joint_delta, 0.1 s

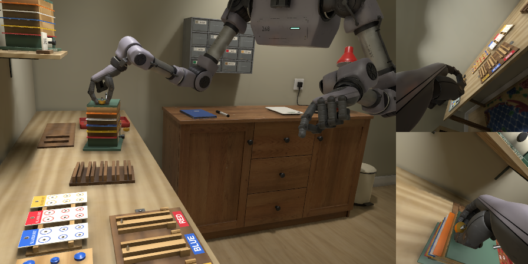R joints 22 14 89 -10 -83 39, 571 -426 191, 0 1 -100, 74 -67 -1, 22, tips 14 29 124, 22 65 125, 5 66 124, -12 41 57, -27 39 52. L joints -15 27 124 2 -48 3, 471 388 221, 43 30 -85, -90 25 -36, 0, tips 32 -78 94, 26 -110 121, 5 -40 64, -11 -38 59, -27 -36 54. Torso joints 613. Base. Camera 1123 659 396, -68 -69 -26, -72 69 5

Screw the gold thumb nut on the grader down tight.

R567442384327418736485t503515495i500494498m500495498r500500499l500501499 L501499500501500499500t500500500i500501500m500500501r500500500l500500500 B500500500
